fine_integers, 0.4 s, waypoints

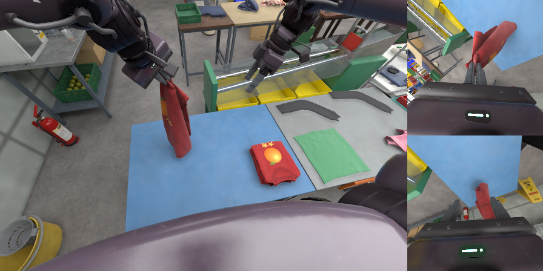R 535 -271 426, 4 41 -91, -93 34 11, 70. L 530 11 488, 46 -24 -86, -48 74 -47, 3. Base. Camera 126 -18 772, 54 -12 -83, -22 -98 0
53492,-27101,42607,-16039,23394,4681,7018,53032,1052,48813,-8556,25749,-5468,327,0,0,0

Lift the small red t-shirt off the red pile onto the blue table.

51877,-27374,37473,-16806,20813,6400,7018,52499,2531,50952,-13553,26733,-7418,0,-6,-12,3
